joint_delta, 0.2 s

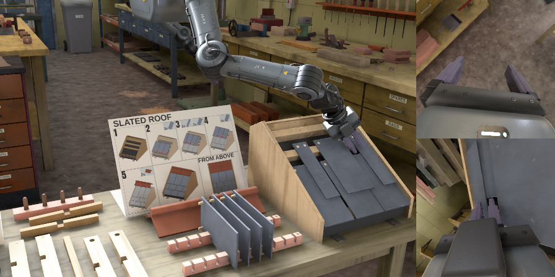R joints -18 43 45 68 -58 -17 136, 356 -727 172, 62 -8 -78, -72 34 -61, 16. L joints -3 74 -38 101 -15 -2 -147, 428 382 140, 55 -38 -74, -75 -61 -25, 94. Torso joints 544. Base. Camera -598 -1732 671, 39 85 -35, 91 -41 1

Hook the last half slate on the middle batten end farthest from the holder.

R501545477476450482509500 L499501500500501500500500 B500500500
